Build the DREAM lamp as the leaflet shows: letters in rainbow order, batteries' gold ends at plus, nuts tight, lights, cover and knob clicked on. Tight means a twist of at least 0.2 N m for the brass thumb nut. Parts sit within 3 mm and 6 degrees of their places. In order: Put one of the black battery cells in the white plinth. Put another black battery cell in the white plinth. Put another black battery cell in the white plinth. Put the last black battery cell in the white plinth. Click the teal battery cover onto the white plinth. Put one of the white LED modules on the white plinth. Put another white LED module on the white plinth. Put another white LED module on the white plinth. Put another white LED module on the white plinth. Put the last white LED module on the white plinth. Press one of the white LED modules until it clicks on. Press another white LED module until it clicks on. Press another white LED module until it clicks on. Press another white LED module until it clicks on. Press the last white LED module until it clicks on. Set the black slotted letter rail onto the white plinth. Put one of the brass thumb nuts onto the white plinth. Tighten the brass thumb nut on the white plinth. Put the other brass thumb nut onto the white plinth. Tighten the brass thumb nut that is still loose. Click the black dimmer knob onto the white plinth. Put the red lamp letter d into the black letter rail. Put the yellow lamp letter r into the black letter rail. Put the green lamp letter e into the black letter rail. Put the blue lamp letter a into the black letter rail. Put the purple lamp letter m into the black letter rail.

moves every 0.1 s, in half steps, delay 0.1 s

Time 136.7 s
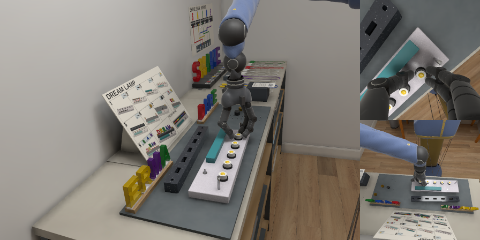C523 R545619487502600500595498532027t500475676i515524678m485523678e585490576

hold
hold
hold
hold
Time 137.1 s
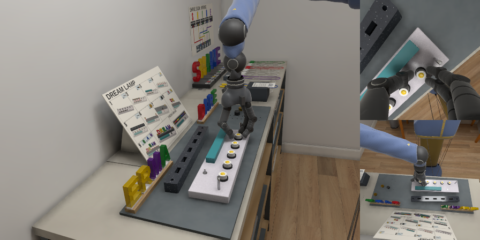C523 R545619487502600500595498532027t500475676i515524678m485523678e585490576

hold
hold
hold
hold
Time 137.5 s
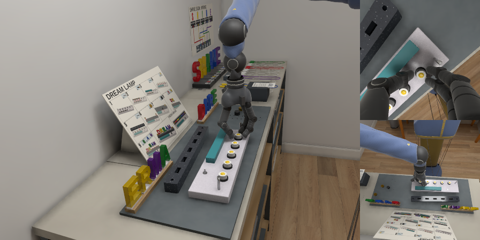C523 R545619487502600500595498532027t500475676i515524678m485523678e585490576

hold
hold
hold
hold
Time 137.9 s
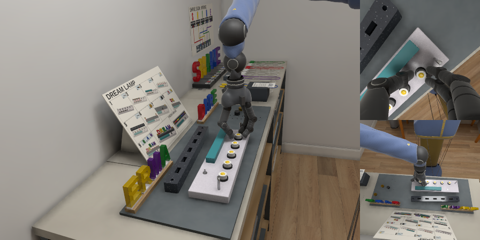C523 R545619487502600500595498532027t500475676i515524678m485523678e585490576

hold
hold
hold
hold
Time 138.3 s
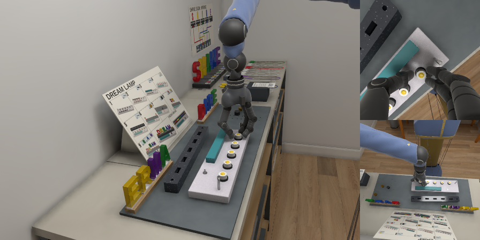C523 R545619487502600500595498532027t500475676i515524678m485523678e585490576

hold
hold
hold
hold
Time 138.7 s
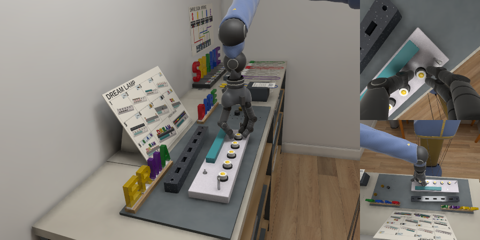C523 R545619487502600500595498532027t500475676i515524678m485523678e585490576

R502486499e507488504
R502474499
R504472499501500502500
R506478500501500504500
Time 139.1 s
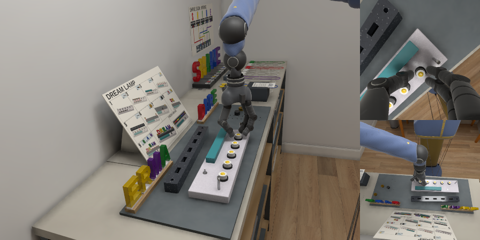C523 R545616487502600500595498532027t500475676i515524678m485523678e586486576

hold
hold
hold
Rt500504500i500495500m500496500
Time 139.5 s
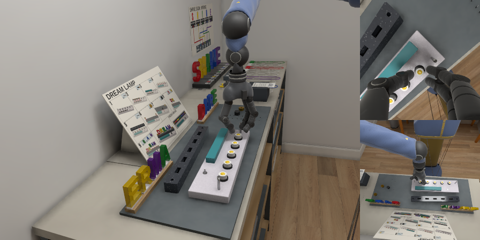C523 R546614488500600500595500532027t500475676i515524678m485523678e587486577

R501496496
Ri500495500
Rt500504500i500495500m500496500
Ri500495500m500496500
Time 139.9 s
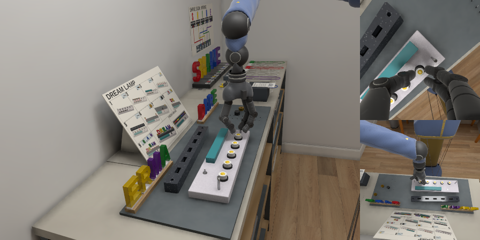C523 R546614488500600500595500532019t500478676i515519678m485520678e587485577

Rt500504500i500495500
Rt500504500i500495500m500496500
Ri500495500m500496500
Rt500504501i500495500m500496501
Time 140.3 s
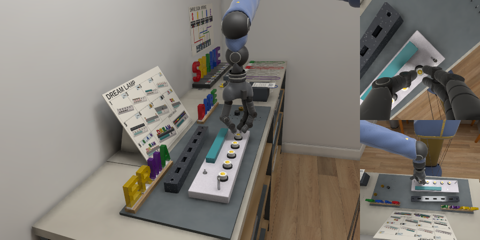C523 R546614488500600500595500532010t500483676i515514678m485516678e587485577

Rt500504501i500495500m500496501
Rt500504500i500496500m500495500
Rt500506500m500494500
Rt500505498i500496498m500496498
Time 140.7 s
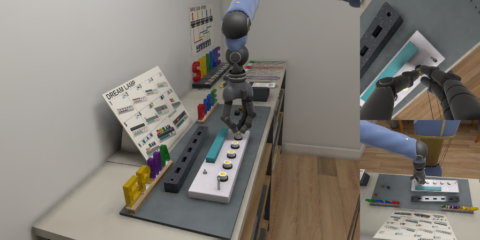C523 R546614488500600500595500532000t500488677i515508678m485510678e587485577

Rt500515493i500488495m500488495
Rt500526485i500479489m500479489
Rt500529482i500477487m500477488
Rt500522487i500482490m500483491
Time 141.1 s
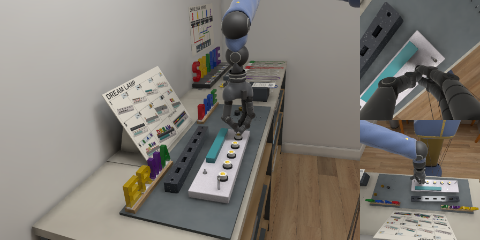C523 R546614488500600500595500532000t500495674i515503676m485504676e587485577

Rt500515491i500487494m500489494
R501502498t500509495i500492497m500493497
R501512498t500504498i500497499m500498499
R501520496t500498500i500501500m500502501
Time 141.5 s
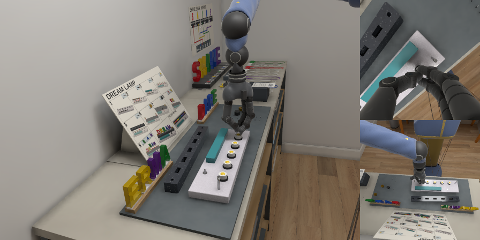C523 R546614488500600500595500532000t500495674i515504677m485504676e587486577

R503524497t500496501i500503501m500504502
R503526497m500503501
R502532499t500509496i500494498m500495498
R501528498t500521488i500483492m500484492
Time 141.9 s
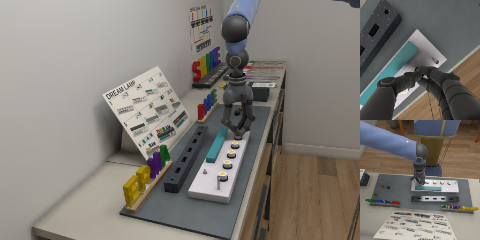C523 R546617488499600500595500532000t500493674i515504676m485505676e586488577

R502512499t500527484i500478489m500480490
R503494497t500523487i500481491m500483492e502494499
R501478490t500519490i500485493m500487494e501480496
R494468471t500516492i500488494m500489495
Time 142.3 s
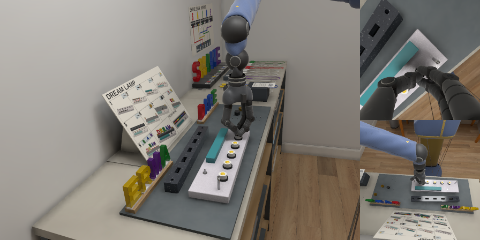C523 R546617488500600500595500532000t500495673i515502675m485502675e586488576

R483472441t500517492i500487494m500488495
R475488426t500518491i500486493m500487494
R477508433t500519490i500485493m500486493
R485522456i500484492
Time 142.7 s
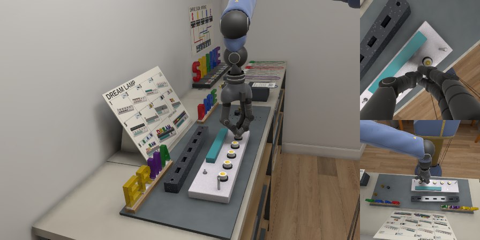C523 R541613476500600500595500532000t500496674i515503676m485503676e575486566

R495530480t500520489m500485492
R501532496t500518490i500485493m500486493e494522500
R504532499t500517490i500486492m500487493
R504528499t500518488i500483491m500485491
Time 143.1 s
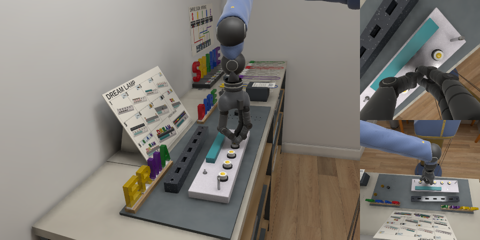C523 R540617472499600500595501532000t500497673i515503676m485504676e572488564

R504514499t500519488m500484491
R503496497t500520489i500482491m500483492
R501480490t500521488i500481490m500483491
R494470471t500522487m500482491
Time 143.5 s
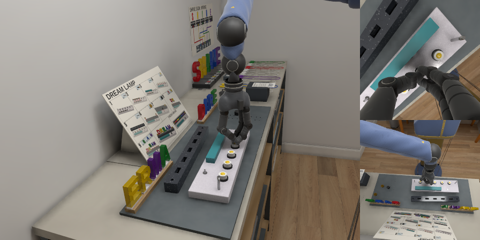C523 R540616472500600500595500532000t500496673i515503676m485503675e572487564

R483472441t500523486i500480490
R477488427t500524485i500479489m500481490e452496443
R477508433t500525485m500480490e455508448
R485522456t500525484i500479488m500480489
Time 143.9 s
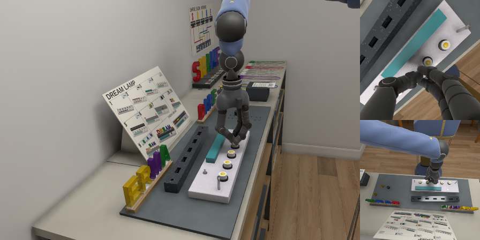C523 R536613461500600500595500532000t500496673i515502676m485503675e563486553

R495530482t500526484i500478488m500479489
R501532496t500522487i500482490m500483491
R504532499t500516491i500486493m500487494
R504528499t500515491i500487493m500488493
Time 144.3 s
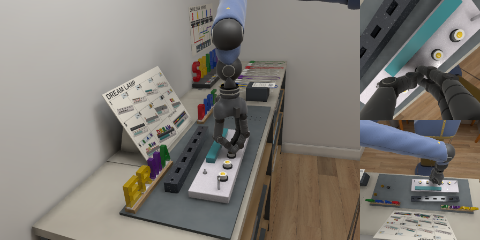C523 R534617457500600500595501532000t500498672i515503676m485503676e561489551

R504512499t500525483i500477487m500478487
R503496497
R500480492
R494470471i500477487
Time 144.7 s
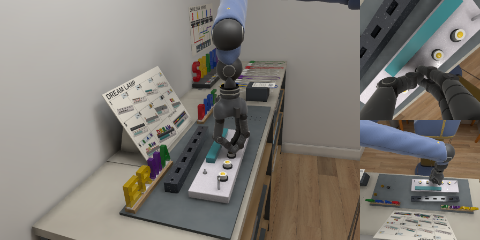C523 R534616457500600500595500532000t500497672i515502675m485503675e561488551

R483472441t500526483e470482452
R477490427t500527483i500477487m500478488e461494441
R477508433
R485522456t500527483
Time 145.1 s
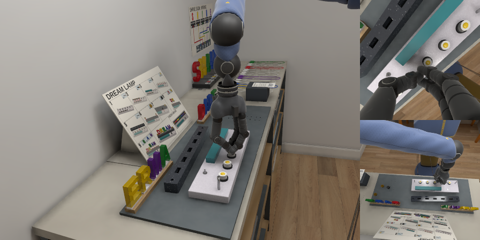C523 R530613447500600500595500532000t500497672i515502675m485503675e555486542

R493530481t500522486i500480489m500482490
R501532496t500517489i500485492m500486493
R504530499t500511494i500489495m500490496
Rt500505497i500494497m500495498
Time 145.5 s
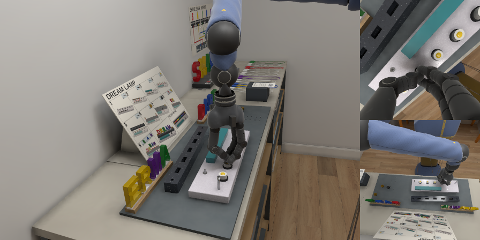C523 R528617441500600500595500532000t500498671i515503676m485503675e552489537

R502512499t500514492i500486493m500487493
R501494496t500525485i500477488m500479488
R498478491t500525484m500478488
R493470473t500526483
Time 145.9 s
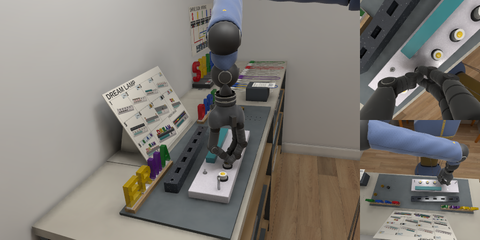C523 R528616441500600500595500532000t500497672i515502675m485503675e552489537

R483474443i500478487e476486452
R478490425e467496434
R478508431t500526484i500477487
R485522456m500478488
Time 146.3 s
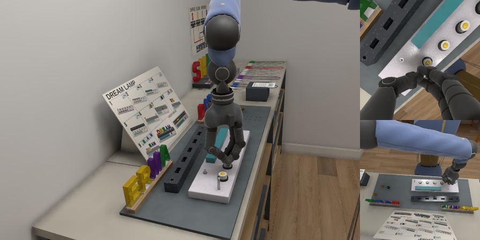C523 R525612432500600500595500532000t500498672i515502675m485503675e547487528

R493530481t500522486i500481489m500482490
R499532496t500516490i500485492m500486493
R502530501t500510494i500489495m500490496
Rm500490495
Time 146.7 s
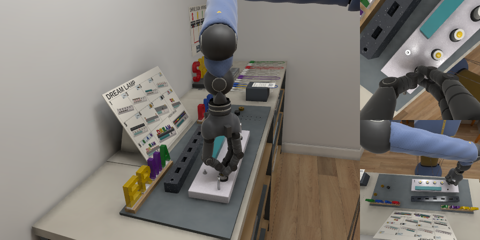C523 R522617426500600500595500532000t500499671i515503676m485503675e544491522

R502514501t500522486i500479489m500480489
R502494501t500524485i500477488m500478488
R502470501t500525485
R502454499t500525484
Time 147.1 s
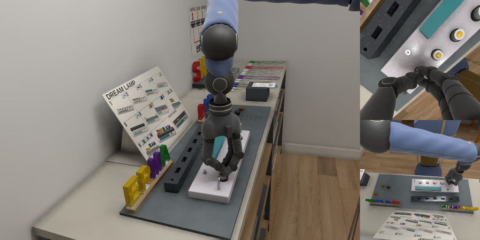C523 R522616426500600500595500532000t500498671i515502675m485502675e545490523

R503454497i500477487
R505470497t500526484m500478488
R503488497e502490501
hold
